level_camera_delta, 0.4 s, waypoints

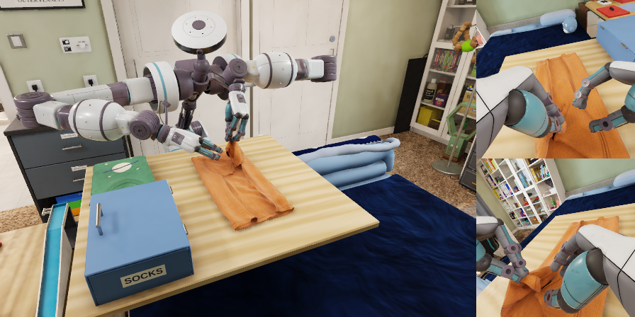R -103 462 965, 66 58 48, 60 -1 -80, 36, tips 21 30 154, 30 86 155, 6 86 155. L -44 432 1011, -32 94 -13, -52 -6 85, 0, tips 18 -53 153, 29 -61 154, 6 -65 156. Base. Camera 1407, -1 46 89, 100 2 0

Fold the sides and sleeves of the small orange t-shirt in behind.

R521508517500500500501t500500500 L500500500500500500501t507470487i499519492m501511493
